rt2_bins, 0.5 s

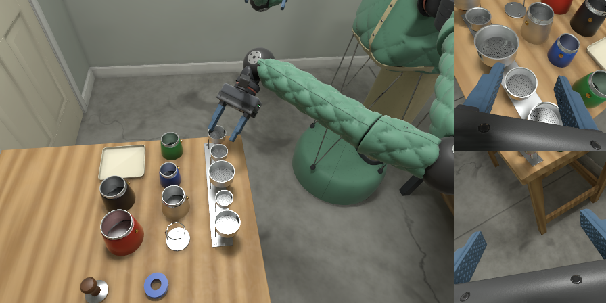R 592 -4 277, 37 69 -61, 89 -45 3, 110. L 801 408 135, 58 58 -57, 71 -71 0, 60. Camera 903 950 757, -13 -60 -79, -98 18 3

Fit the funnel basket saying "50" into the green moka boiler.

0 128 128 128 128 128 128 0 134 141 101 128 128 128 117
